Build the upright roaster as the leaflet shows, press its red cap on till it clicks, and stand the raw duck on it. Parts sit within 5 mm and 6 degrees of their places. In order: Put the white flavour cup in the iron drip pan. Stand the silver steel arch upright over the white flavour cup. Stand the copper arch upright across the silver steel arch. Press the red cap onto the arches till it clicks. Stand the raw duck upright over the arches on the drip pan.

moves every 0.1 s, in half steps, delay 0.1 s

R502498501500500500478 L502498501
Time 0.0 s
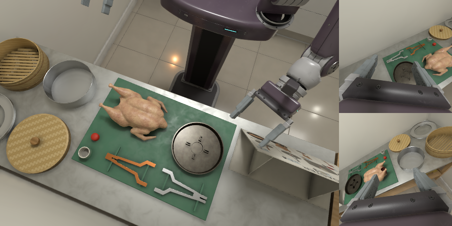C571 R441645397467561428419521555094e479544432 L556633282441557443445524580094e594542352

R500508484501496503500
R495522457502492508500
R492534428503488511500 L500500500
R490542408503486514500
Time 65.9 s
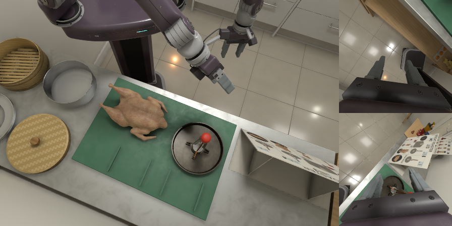C571 R547651324566569469539434436073e457573371 L573693383497598483400497500056e553569398

R451514477446472512500 L463488487517554475500
R454514479449472511500 L466488487511550474500
R464510486462480510500 L473490486505536480500
R475508492474486508500 L480492490501524487500
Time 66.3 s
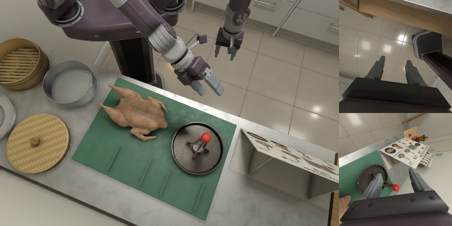C571 R538653319568560458554420474073e446585375 L566691380512599493408513537056e541567393

R483506494483490506500 L486494492498520492500
R484506495483492506500 L487496490498518492500
R481504493481492505500e489506503 L485494491498518492500
R481504493484490504500e493498500 L483492490498518492500e479502508
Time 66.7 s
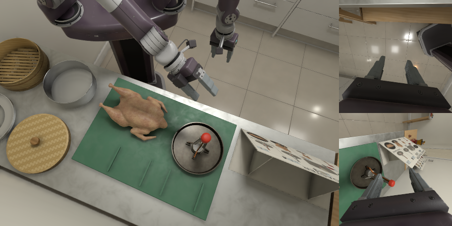C571 R535654317569556454559420490073e443589377 L563690378518598491416520550056e533568395

R484502495485490502500 L483492490497518493500
R486500496486490503500 L487494490496516495500
R486502496486492503500e498490496 L488496493496514495500e482506510
R487500495486492503500 L485494491495514497500e497494501
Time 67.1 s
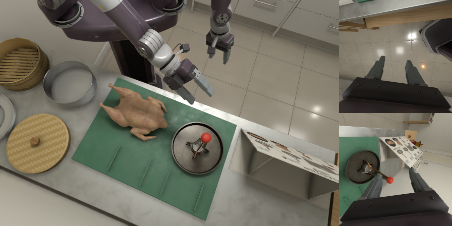C571 R532655316571553453561421503073e442588376 L560689376521597486424525560056e527569398

R487502495486492503500 L484496488493514496500e504494498
R487502495486492503500 L483496485492516498500e503496499
R484502495485494505500 L482496487492516498500e502496497
R477502491477488507500 L475492483490524497500
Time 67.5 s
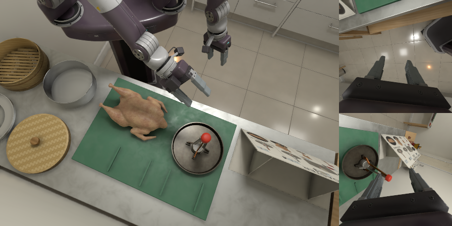C571 R530656315572550452563424515073e441587376 L558688373522596481431529567056e527567397

R466508487462480512500e492506498 L458490468485542498500e534484474
R456510483451474515500e493504496 L442488453481554500500e549482462
R453512481448472518500 L437490446481558508500
R453514481446472519500 L431490440484560511500
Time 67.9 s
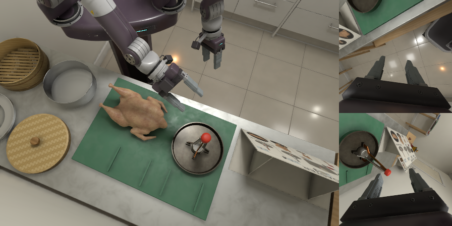C571 R522657312576543450565438545073e438588374 L549686366514593465455538581056e533564391

R452512483448472520500 L425492434488562512500
R450514486447472522500 L419494426495562509500
R450514486449472523500 L414496414498560503500
R448516485449472523500 L415500405499556502500
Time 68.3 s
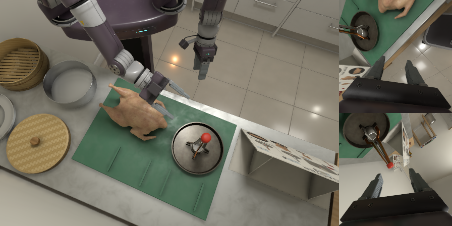C571 R513660309580536452558473577073e435588371 L533685351491591459491540591056e532564379

R448518485451472524500e508476440 L417504401499552502500e480506455
R449518488452470525500 L425512399497546501500
R449520488452470525500 L431520398497540501500
R446522489452468525500 L441532408499532502500
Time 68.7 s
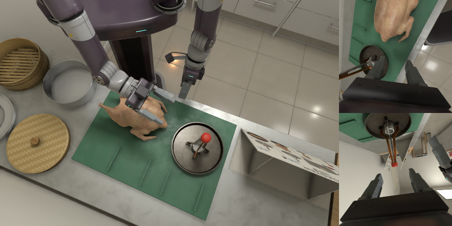C571 R502664306584534458540512591073e433586361 L517687330477591465523540589056e523569364

R444522492456466527500 L454542426499522502500
R443522494459464526500 L467550450497514501500
R443522494459462526500 L480552472
R442526496461458526500 L489540487
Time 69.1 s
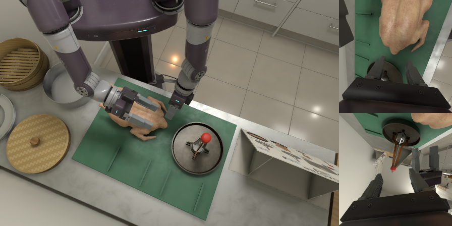C571 R490669304587538469510547588073e426589356 L508697316471591470536540584056e520579352

R442528496464454525500
R441526497468452523500 L500502500
R440528499471450522500
R442528500475446518500
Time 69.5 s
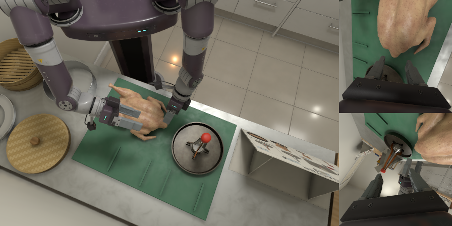C571 R478675303588547489473567569073e419592348 L507701315471591469536541584056e520582351

R442528503479444515500
R444526504483442513500
R443526506485440510500
R445526507489438507500
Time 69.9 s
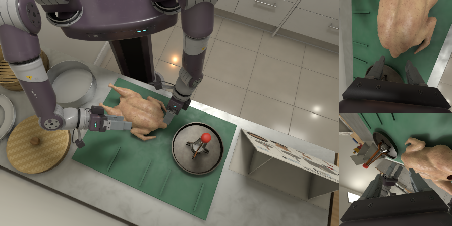C571 R465681303581556517443572540073e415599338 L507701314471590468536541584056e520582351

R448524509493438503500
R452522511496438500500
R452522511497438498500
R455520513499438497500
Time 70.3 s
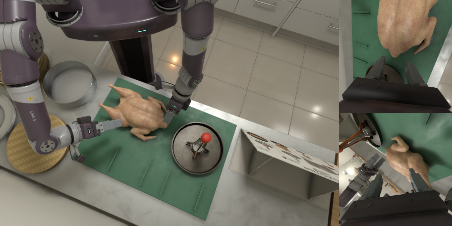C571 R454686305566558548432573507073e414611329 L507701314471590468536541584056e520582351

R460520513504438498500
R466520514505442496500
R471524518505450496500
R486528524505466496500
